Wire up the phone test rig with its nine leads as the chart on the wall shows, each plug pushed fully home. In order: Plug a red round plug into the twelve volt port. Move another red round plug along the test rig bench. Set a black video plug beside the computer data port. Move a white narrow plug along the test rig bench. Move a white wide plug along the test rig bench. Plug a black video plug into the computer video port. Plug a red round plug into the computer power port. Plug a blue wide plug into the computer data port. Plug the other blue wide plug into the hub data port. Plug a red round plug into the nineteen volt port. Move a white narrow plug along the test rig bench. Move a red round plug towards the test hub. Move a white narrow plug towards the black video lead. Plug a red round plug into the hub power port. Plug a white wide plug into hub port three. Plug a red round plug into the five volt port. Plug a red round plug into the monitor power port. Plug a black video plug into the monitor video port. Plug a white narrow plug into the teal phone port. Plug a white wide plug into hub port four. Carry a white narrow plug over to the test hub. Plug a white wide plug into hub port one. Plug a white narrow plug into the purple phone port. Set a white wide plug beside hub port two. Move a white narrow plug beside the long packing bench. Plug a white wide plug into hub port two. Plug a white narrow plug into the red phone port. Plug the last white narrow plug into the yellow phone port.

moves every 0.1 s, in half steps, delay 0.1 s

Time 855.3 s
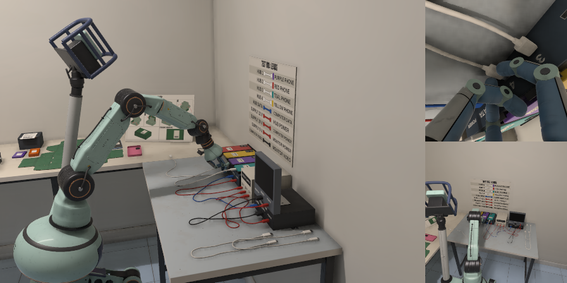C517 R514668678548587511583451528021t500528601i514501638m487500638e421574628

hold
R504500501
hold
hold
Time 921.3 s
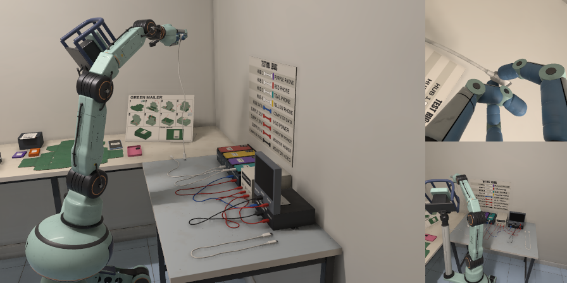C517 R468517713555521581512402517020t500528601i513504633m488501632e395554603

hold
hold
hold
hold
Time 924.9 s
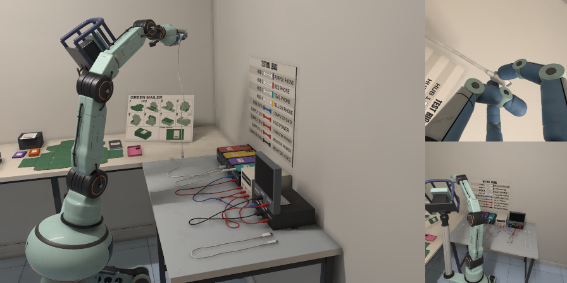C517 R468517713555521581512402517020t500528601i513504633m488501632e395554603

hold
hold
hold
hold
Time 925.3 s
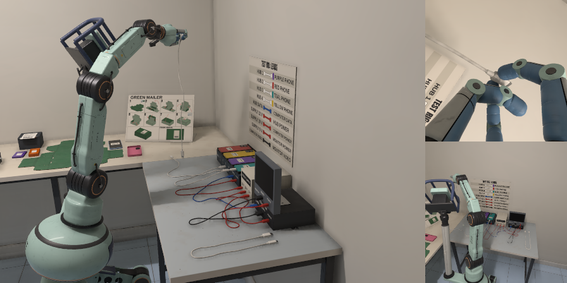C517 R468517713555521581512402517020t500528601i513504633m488501632e395554603

hold
hold
hold
hold
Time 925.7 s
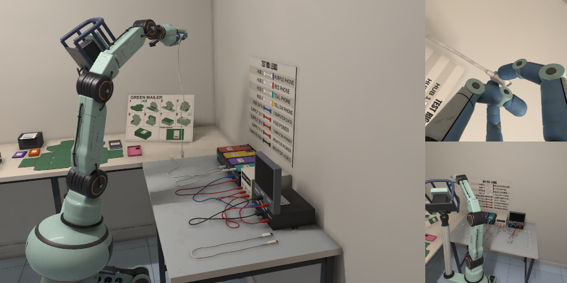C517 R468517713555521581512402517020t500528601i513504633m488501632e395554603

hold
R510512503499498502500
R521528505
R527550507496496502500
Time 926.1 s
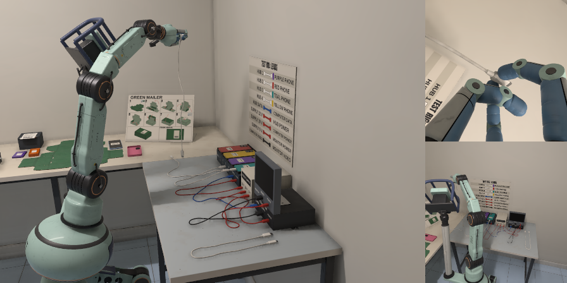C517 R470519714554521582512402518020t500528601i513504633m488501632e395554604

R523568502493492503500
R497574493493490503500
R470572484494488505500
R453566476491484506500
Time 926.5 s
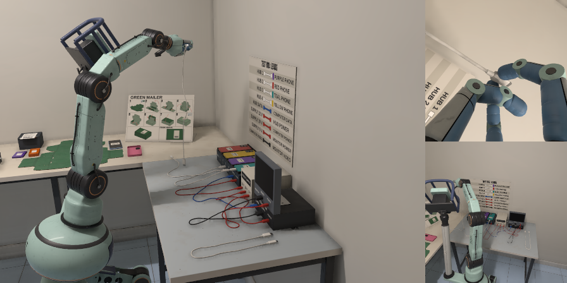C517 R471534714548526584513403522020t500528601i513504633m488501632e391553598

R449564476488484506500
R447562475484484508500
R445560473483482507500
R449560471483482507500
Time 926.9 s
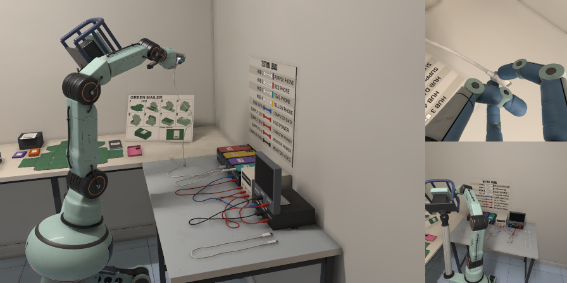C517 R459548708537535586514406532020t500528601i513504633m488501632e384554590

R454562468483484507500
R465564460481490506500
R478564452481496506500
R491562444480504508500
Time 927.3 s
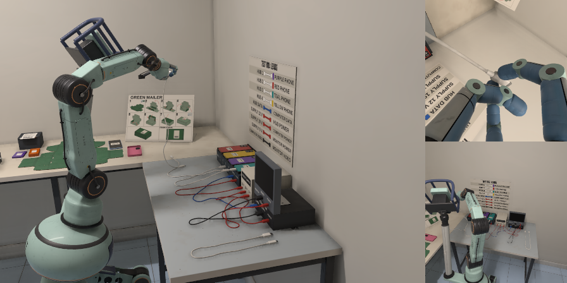C517 R451560702527546585514411544020t500528601i513504633m488501632e379554586

R500560441477510508500
R506560440477514508500
R509558443480514508500
R516562443479514509500
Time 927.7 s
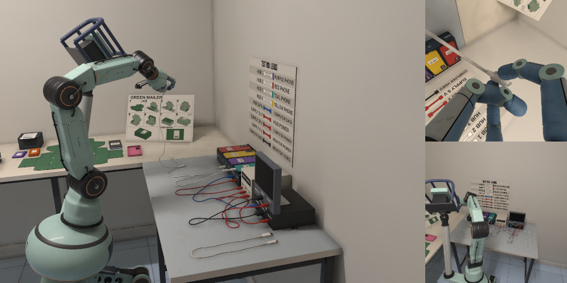C517 R450576687530561574523421556020t500528601i513504633m488501632e371555582

R523560447479516509500
R535560454477520511500
R543560460477524511500
R550560464479528512500
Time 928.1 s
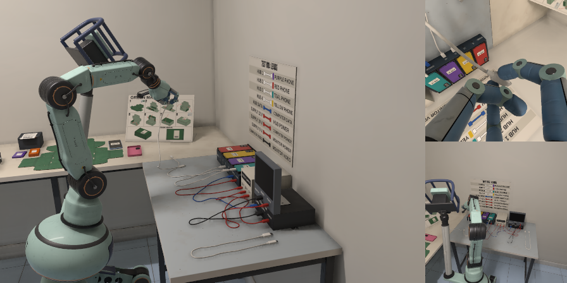C517 R456589676533573559537432564020t500528601i513504633m488501632e369554586

R552560465478528514500
R553558467480528515500
R555558468480528515500
R553558467481528516500
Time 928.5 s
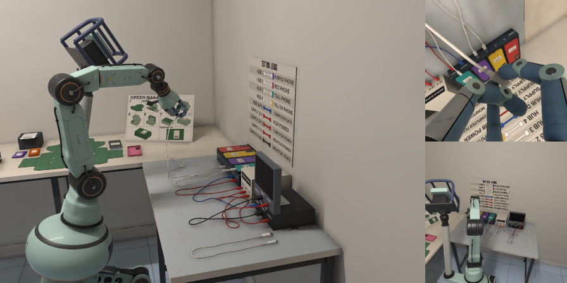C517 R468603668535585540557447563020t500528601i513504633m488501632e376553594

R553558467484528516500
R555560471484528516500
R557562475484526518500
R559562483487524518500
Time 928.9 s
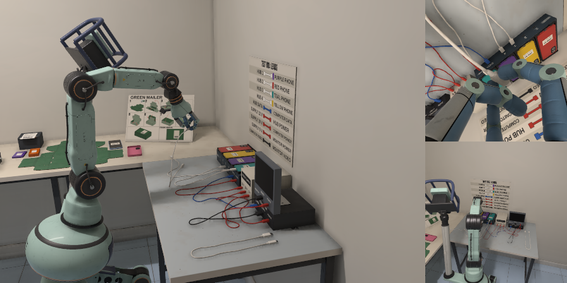C517 R479616660530593523575463555020t500528601i513504633m488501632e389553604

R559562490487522518500
R558562495488522516500
R561564497488520516500
R561564497490520517500
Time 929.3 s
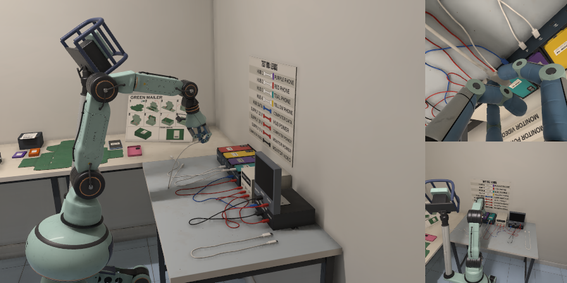C517 R492629658519598510587479544020t500528601i513504633m488501632e407558614

R561564497492522519500
R558562497493520517500
R557560496493518517500
R544546497495514514500
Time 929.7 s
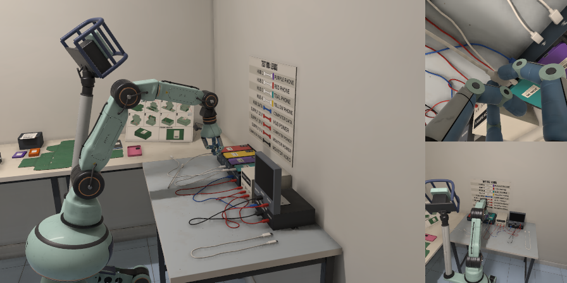C517 R505643657506600502595494531020t500528601i513504633m488501632e426568622

R530532499497510508500
R513514499500506503500
R503504500500502500500
hold
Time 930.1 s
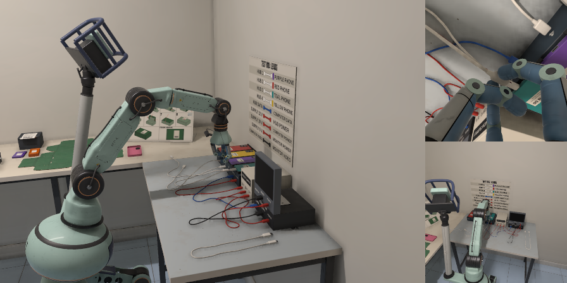C517 R510649656500600500597500524020t500528601i513504633m488501632e431572624

hold
hold
R502498501
R503498502
hold
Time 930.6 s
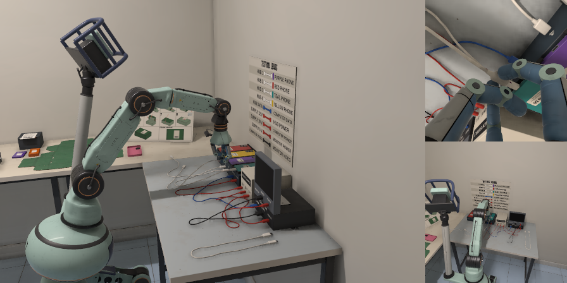C517 R510649657500600500597500525020t500528601i513504633m488501632e431573624

hold
hold
R499504512501498498500
R498510528502492494500
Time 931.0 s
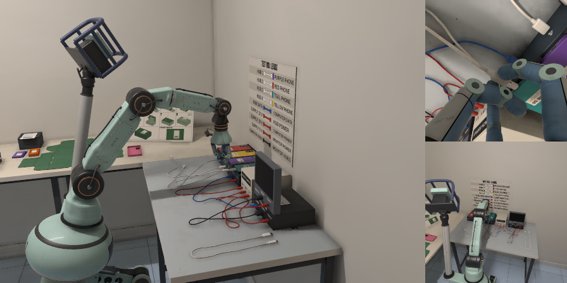C517 R510649658501600500597499525020t500528601i513504633m488501632e431573624

R493516544501486488500
R492520556503480482500
R495524558504478481500
R497528552503478482500
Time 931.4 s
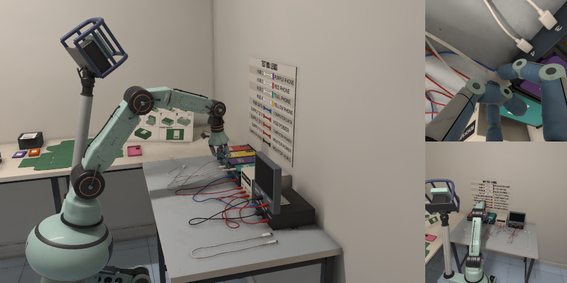C517 R510653669512599502592488538020t500528601i513504633m488501632e429571627

R503526537504484488500
R508520516503490492500
R508512503
hold
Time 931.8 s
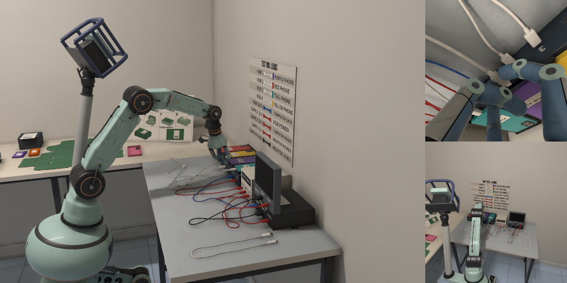C517 R511658674518598505587482545020t500528601i513504633m488501632e429572628

hold
hold
R509500501496502502500
R516500502494504505500
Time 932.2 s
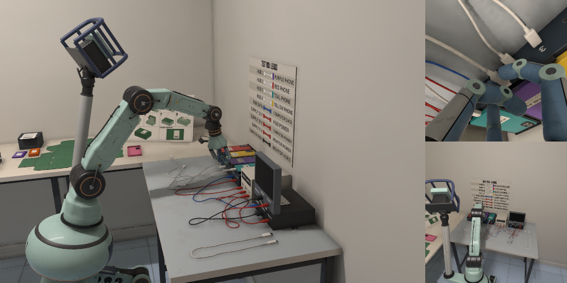C517 R512658674517598504588483545020t500528601i513504633m488501632e429573629

R516502502
R512500501
hold
R502500501
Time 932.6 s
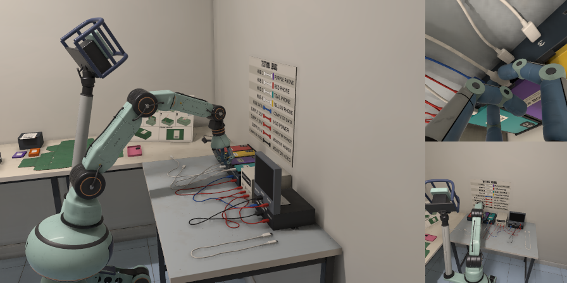C517 R514658674515599502589485544020t500528601i513504633m488501632e432575630

hold
hold
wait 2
R502500501
R506500502
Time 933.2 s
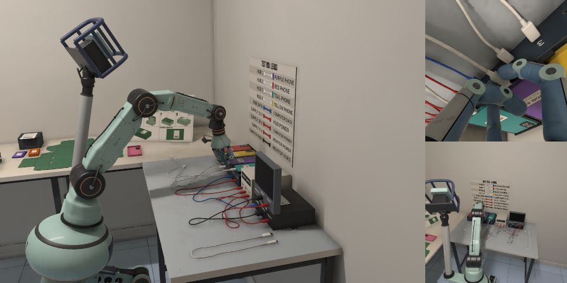C517 R514658674515599502589485544020t500528601i513504633m488501632e432575630

R509500501
R509500501507500497500
R509500501513500495500
R507500500522502496500
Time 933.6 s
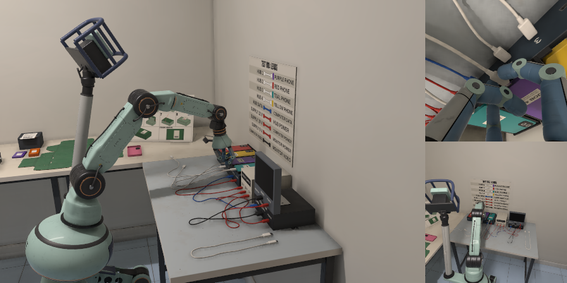C517 R516658674517598507588482543020t500528601i514503633m488500632e432575629

R507500500527502497500
R508500499513500495500
R507500500494500491500
R507500505478500489500
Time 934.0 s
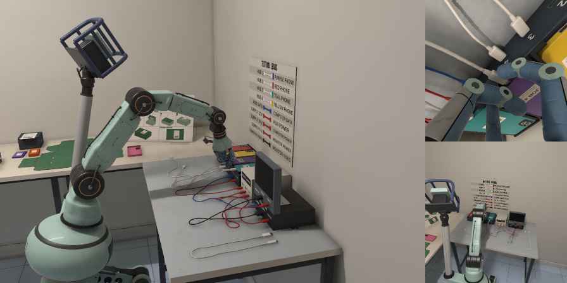C517 R517658674521597515588475541020t500528602i514502633m489499631e431573627

R505500506469500488500
R505500506465500487500
R504500505468500487500
R505500503485500490500
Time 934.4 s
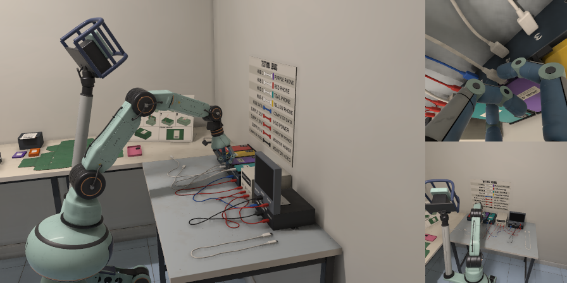C517 R517658675528596495586478546020t500528601i514502633m489499631e431574631

R507500500508500496500
R508500499520500499500
R508500499524500500500
R507498500517500500500
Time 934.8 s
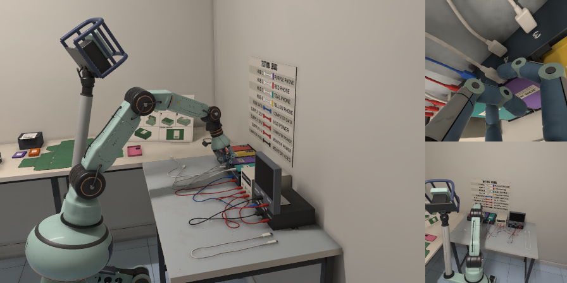C517 R518658675530595502585472544020t500528601i514502633m489499631e429573630

R504498501
hold
hold
hold
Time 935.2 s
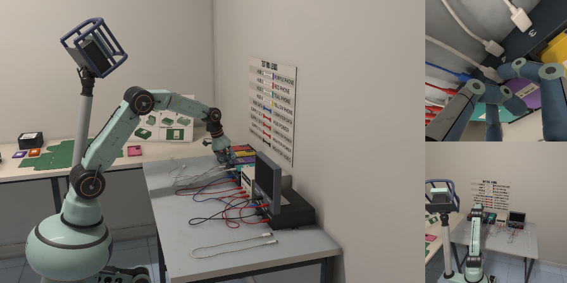C517 R519658675530595505585470544020t500528601i514502633m489499631e429572629

R500500500
R498500499
R498500499
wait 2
Rt500500501i508505500m490506502
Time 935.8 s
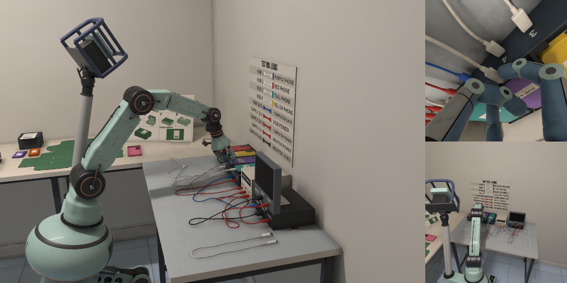C517 R518658675531595505585470543020t500528601i514503633m488500631e429572629

Ri514511507m487512508
Ri513513508m489515508
Rt500500498i505507506m491514507
Ri499505504m494513506
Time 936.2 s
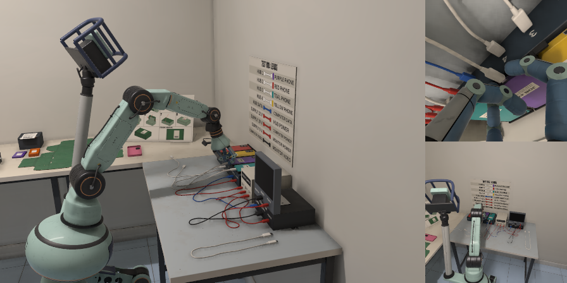C517 R517658675531595505585470543033t500528602i523510638m482507635e428572628

R506504502i494502503m496511505
Ri491500502m498510505
Ri490499502m500508505
Rt500500501i494501502m502506504
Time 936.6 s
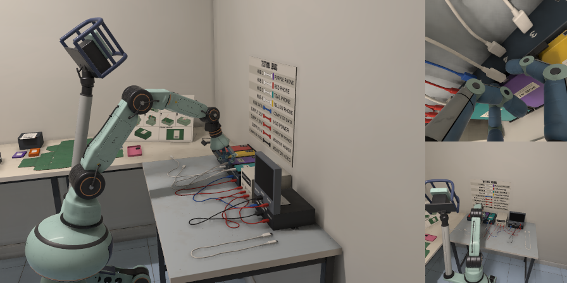C517 R517658675531595505585470543031t500528600i520510641m482508636e428571628

Rt500500502i500503503m502506504
Ri507505502m500506505
Ri509505500m498507505
Ri508503498m494509506
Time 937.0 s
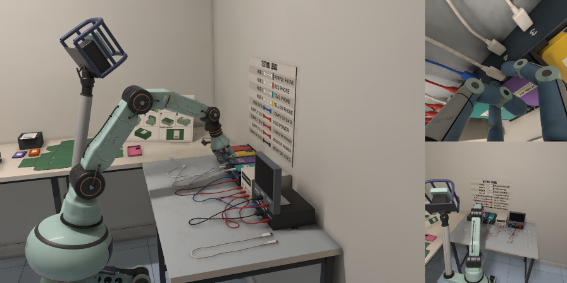C517 R518657674531595505585470543026t500528602i516508642m485506638e428571628

R500508503500502503500i508503497m489511506
R494508501501506508500t500500499i508504498m485512506
R486508500501512516500t500500498i503502500m484512506
R481506496502518518500t500500499i499500502m483509505
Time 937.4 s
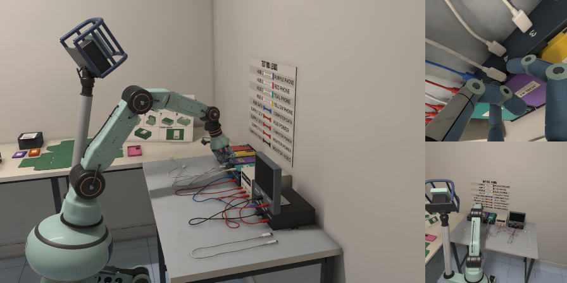C517 R516657675528596505587472540036t500528602i526512639m481511640e428572628

R479506492502518521500i496499502m482503504
R479504492503518520500t500500501i496498501m485495503
R483500496502514514500t500500501i496499503m505493501
R488498496501508508500t500500501i495499502m511497501
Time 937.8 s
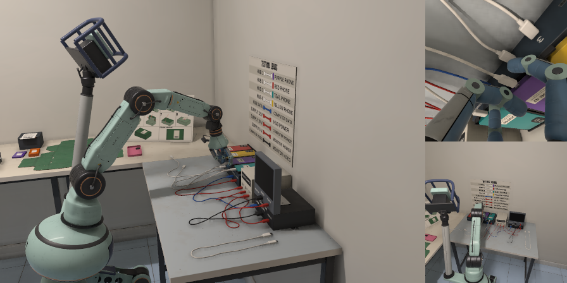C517 R511658673516599504595484527046t500528601i523511641m463513645e430573629

R494498498501504506500t500500501i495499503m513500501
Ri497500503m511499501
hold
Rm505498500
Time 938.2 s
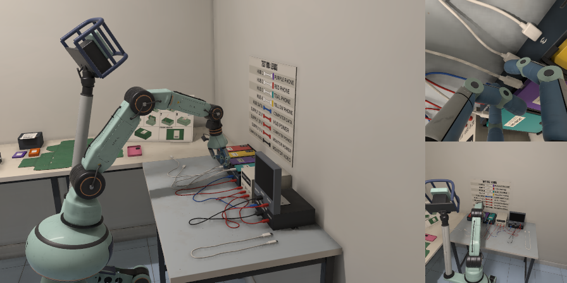C517 R510657673513599504596486525034t500529602i518510645m478512647e430573629

R498500499i500500501
R496496499
R492492497m501500500
R494494498498502499500
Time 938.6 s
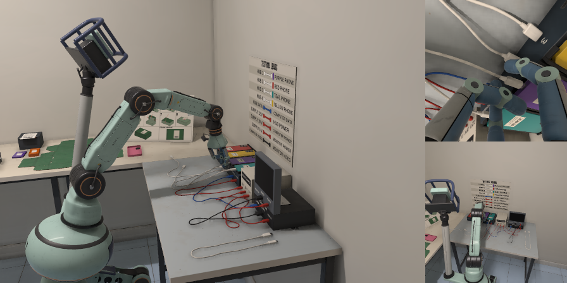C517 R509657673513599504596486525031t500528603i518511647m481510647e429572628

hold
R500500500500500500500
hold
hold
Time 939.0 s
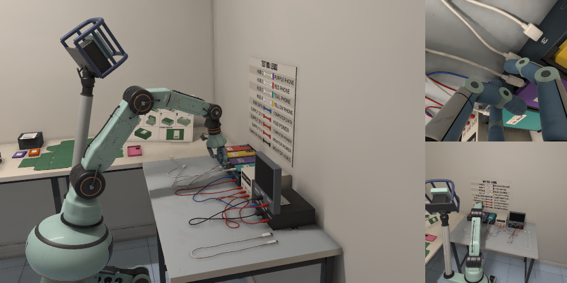C517 R509656673513599503596486524031t500529602i518511647m482510647e428572628

Ri492495500m508496501
Ri491494499m509495499
Ri490494498m511494498
Ri490495497m509495497
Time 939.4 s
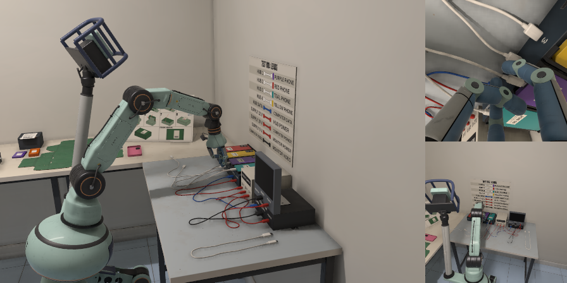C517 R509656673513599503596486524021t500528602i512506647m488507647e429572628

hold
Ri496498499
hold
R500500500t500500498
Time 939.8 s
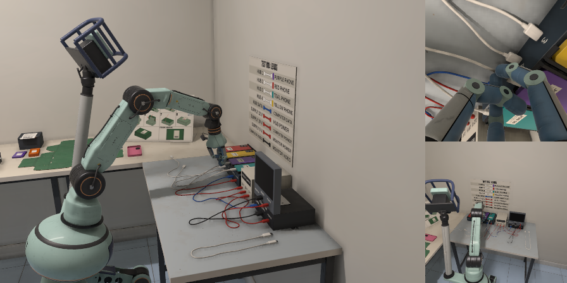C517 R509656673513599503596486524014t500528601i507503646m493504646e429572628

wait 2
R502500501
R506500502
R509500501t500500501
R509498501
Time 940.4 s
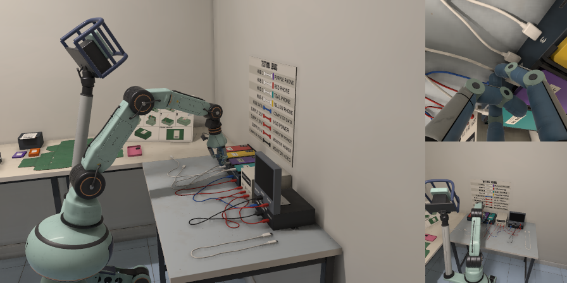C517 R510656673513599503596486524013t500529601i507502645m493502645e429572628

R510498503t500500502
R512498504
R509498504
R508498503t500500498m503500499
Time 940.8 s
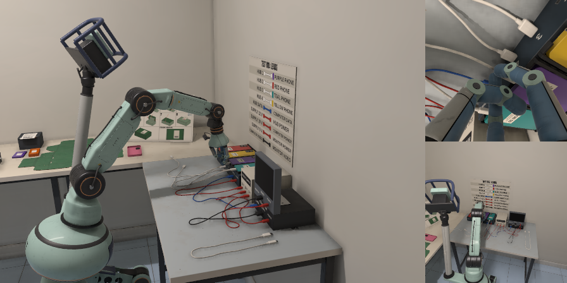C517 R512656673513599503596486524012t500528603i506502645m493502645e431574629

R510498503
R510500503t500499498i496502498m505501498
Ri493505498m508504498
R500498500i490509497m510508497
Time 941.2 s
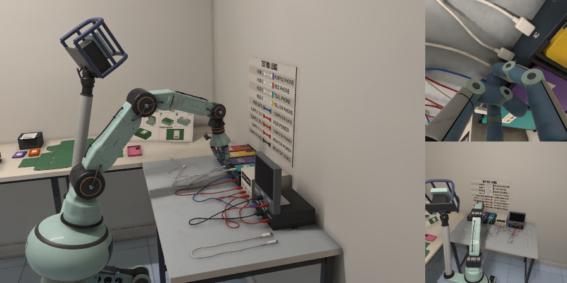C517 R513656674513599503596487524012t500528600i507499644m493499644e432575630

R498496499t500500501i489509497m512509497
Ri487508496m512509496
Rt500501502i485507495m514508495
hold
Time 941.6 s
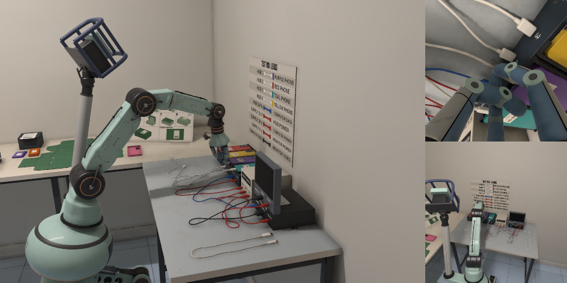C517 R512656673513599503596487524012t500528602i507502645m494502645e431574629

hold
hold
R510500503
R512500504
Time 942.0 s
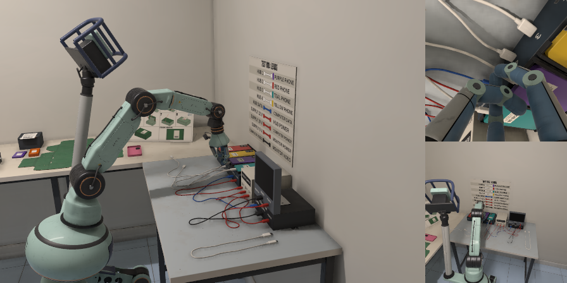C517 R512656674513599503596487524012t500529602i506503646m494503645e431574629

R512498504
R508498503t500499499i498495498m502495498
R506498502
R504500501t500500501
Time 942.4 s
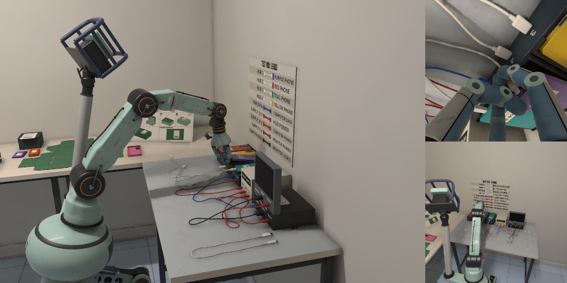C517 R514655674513599503596486524013t500528601i507504646m493504646e433575630

Rt500500501m503498498
hold
hold
Rt500500498
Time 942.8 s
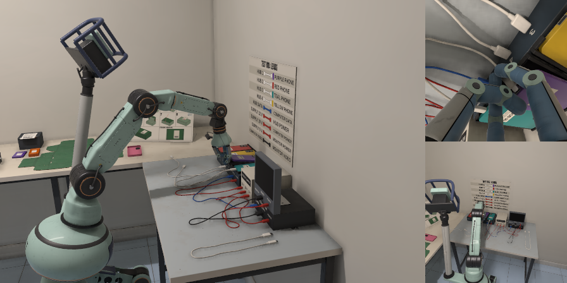C517 R514656674513599503596486524012t500528601i507502646m493502645e433575630

hold
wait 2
R504498501
R506498502t500500501
hold
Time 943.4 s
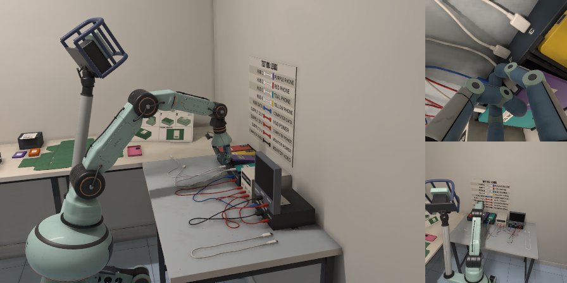C517 R515655674513599503596486524012t500528601i506502646m493502645e433576630

R496500499t500500502
R492500497
hold
Rt500500498
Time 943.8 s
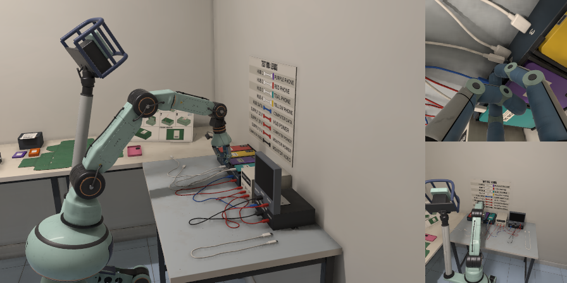C517 R514655674514599503596486524012t500528603i506502646m493503645e432575630

hold
hold
hold
R482488497t500481522i502502487m498502487
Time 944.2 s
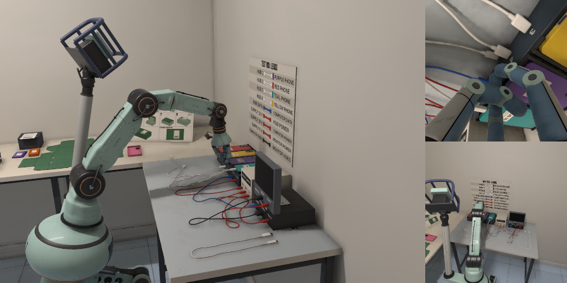C517 R514655674513599503596486524012t500528601i506502646m493503645e432575630

R461478497500496500500t500454532i512508488m488508488
R435480512501478498500t500452528i517511493m484511493
R418492533502460497500t500468511i513508497m488508497
R417504544502446497500t500486502i506504498
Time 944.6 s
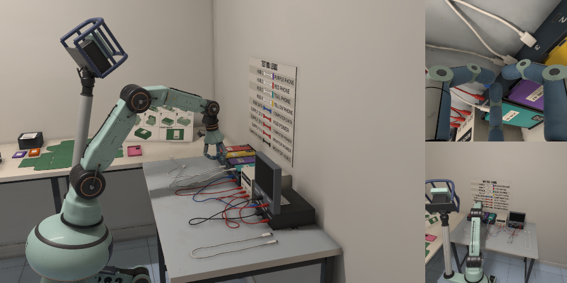C517 R502652677514599506591484538027t500480633i520511635m481511634e423568627

R424510549502440497500
R431512549503438495500
R432512550505436496500
R432514550506436499500
